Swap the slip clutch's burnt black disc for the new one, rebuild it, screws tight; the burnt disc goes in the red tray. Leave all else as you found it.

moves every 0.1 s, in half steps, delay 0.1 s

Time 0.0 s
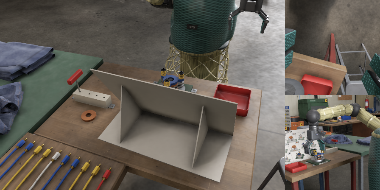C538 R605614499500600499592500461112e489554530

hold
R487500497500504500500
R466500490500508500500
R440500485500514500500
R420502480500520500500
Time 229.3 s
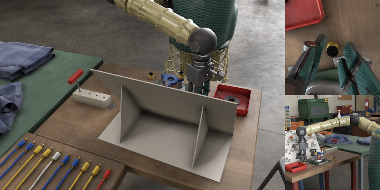C538 R545652434500600499419499441033e471576527

R501518502
hold
R500500500
R500498500500500500468
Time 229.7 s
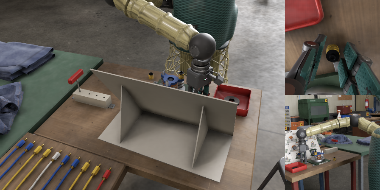C538 R545654434500600499419499441032e471577526

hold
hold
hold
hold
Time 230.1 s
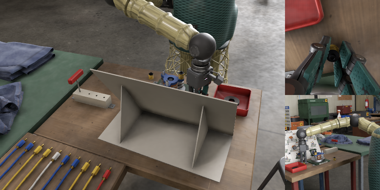C538 R545654434500600499419499441018e471577526

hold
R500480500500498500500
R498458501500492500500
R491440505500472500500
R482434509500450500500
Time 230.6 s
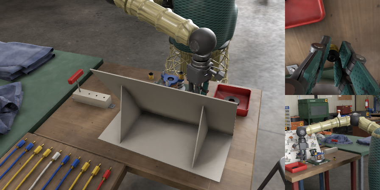C538 R544646434500600499426499433018e470574528

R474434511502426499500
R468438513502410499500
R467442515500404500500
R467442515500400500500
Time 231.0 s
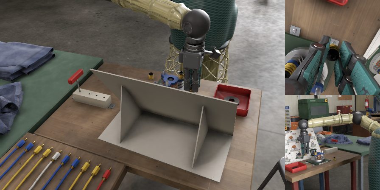C538 R537630438501600499490499401011e464572532

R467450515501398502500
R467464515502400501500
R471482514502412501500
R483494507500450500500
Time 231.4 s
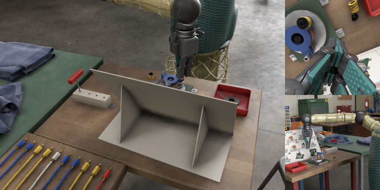C538 R530624441500600499552499414000e457574536

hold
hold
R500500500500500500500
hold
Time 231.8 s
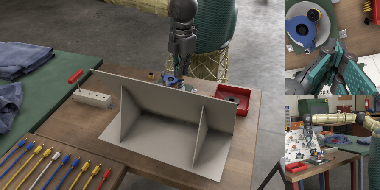C538 R530624441500600499557499418000e457574536

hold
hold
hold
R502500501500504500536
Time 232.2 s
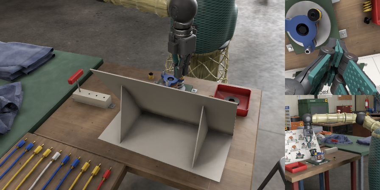C538 R530624441500600499556499417000e457574536

R516502500500518500500
R532508497500536500500
R550514495500556500500
R563522495500570500500
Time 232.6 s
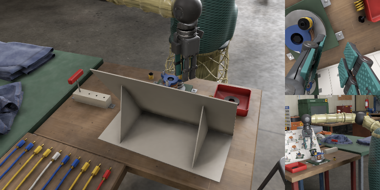C538 R536626440501600499533499406036e461573534

R569536502500576500500
R568552506500574500500
R556556510500564500500
R543554513500552500500
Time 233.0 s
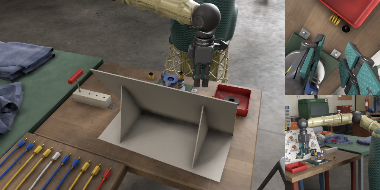C538 R552637442500600500475499403036e470572529

R532542512500536500500
R521528507500524500500
R511514503499512498500
hold
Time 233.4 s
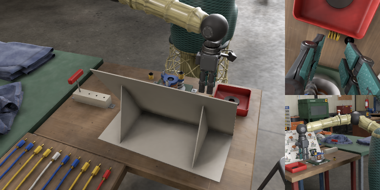C538 R556643443500600499460500408036e472572528

hold
hold
hold
hold
R501516502500500500493
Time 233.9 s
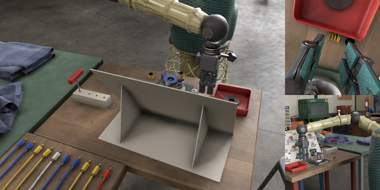C538 R556643443500600499460500408036e472573528

R502530501
R502530499
R500520500
R501516502
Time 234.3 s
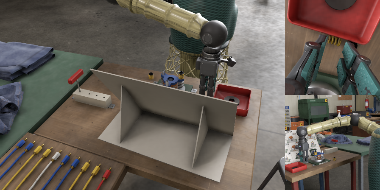C538 R556648443500600500460500408029e472575527

R500518500
R500520500
R500516500
R500508500
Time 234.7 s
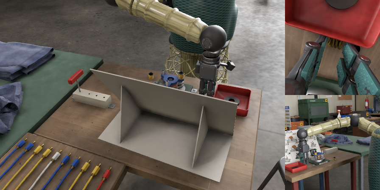C538 R556652443500600499460500408029e471577526

hold
R502500501498502501471
hold
R500500500
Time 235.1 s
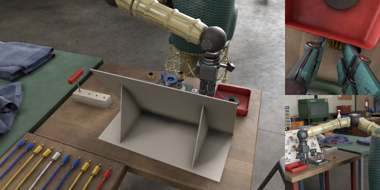C538 R556653443500600499459499409022e471577526

hold
hold
hold
R495496505
R489492513
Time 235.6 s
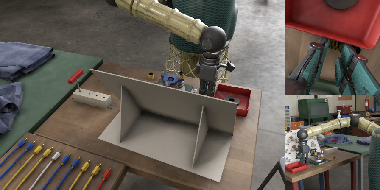C538 R555652444500600499459499409022e471577527

R487494522
R486498526
R488500526
R488498524
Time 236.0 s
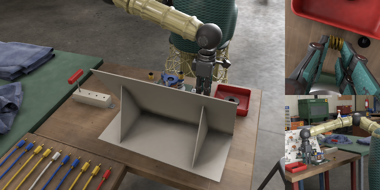C538 R552652449500600498459499409022e466575530

R492502517
R496506509
R499506504502498501500
R500502500502500501510
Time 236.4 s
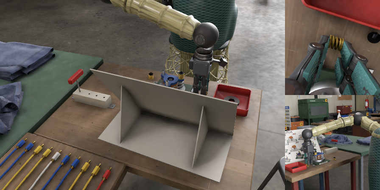C538 R551653451500600499460499408022e464575531

R500500500500500500500
hold
hold
hold
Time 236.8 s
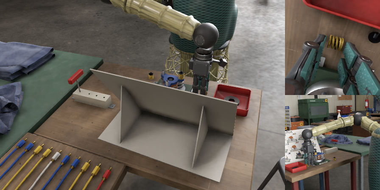C538 R551653451500600499460499408032e464575531

hold
hold
R500480500
R502462499500508500500
R503462495500538500500
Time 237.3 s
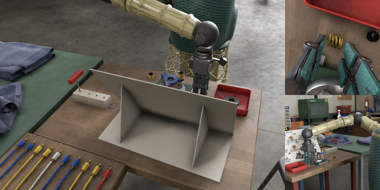C538 R551649451500600499457499410032e465573532

R504478493500570500503
R505490488500590500500
R505494488500596500500
R505496488500598500500
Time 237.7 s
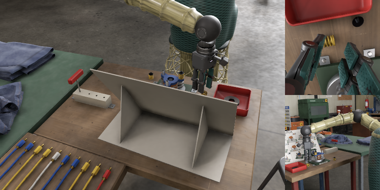C538 R552645449500600499412499452035e469566532

R505498488500598500500
R505498488500592500500
R503498489500584500500
R504498493498566501500
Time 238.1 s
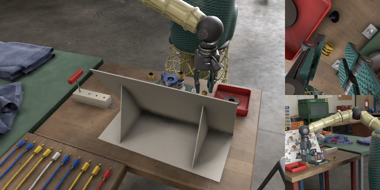C538 R554645446500600500403500526035e475560533

R503498495498546501500
R499498498500524500500
hold
hold
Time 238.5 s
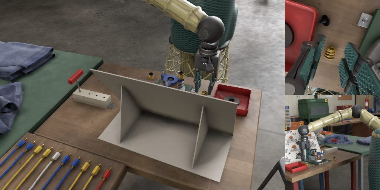C538 R553645446500600500409500541035e477557533

hold
R502516501500500500495
R501532502
R500536500e494522491
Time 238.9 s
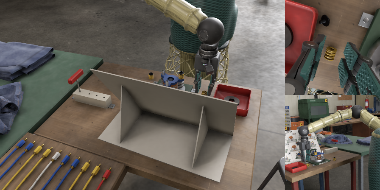C538 R554648446500600500409500541030e477559532

R501532502
R501530502
R500524500
R500514500
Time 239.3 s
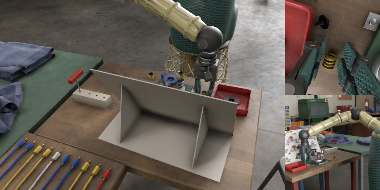C538 R554655446500600500409500541030e477562530

hold
hold
R501500502500500500470
hold
R500500500
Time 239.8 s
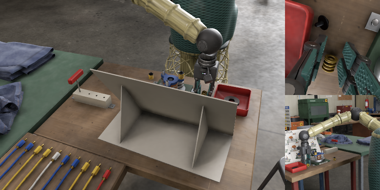C538 R554656446500600500409500541021e477563530

hold
hold
hold
R500486500492500502500
R501474502481500507500
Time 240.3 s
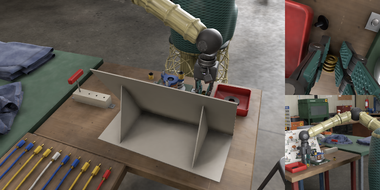C538 R554655446499600497409500541020e477561531

R499470504467500515500
R499476504452500521500
R500484506445500525500
R500488508441500526500
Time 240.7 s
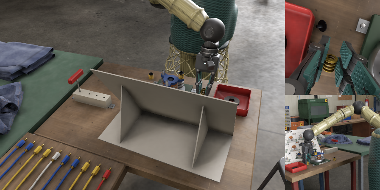C538 R553650447485593466409500541020e484544539

R500492508439500527500e592416535
R499496511439500529500e598440519
R499502511443500526500
R502506508448500522500
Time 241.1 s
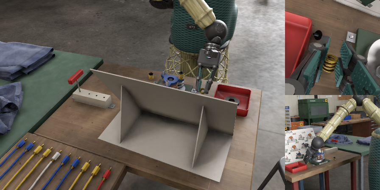C538 R553649449469564430409500540020e503530544

R502508506458500520500
R501508504469500515500
R501512502481500507500
R501514502
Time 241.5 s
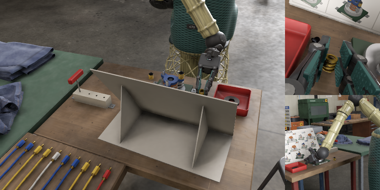C538 R553651450464542417408500540020e514533540

R500510500
hold
hold
R502498499500500500514
hold
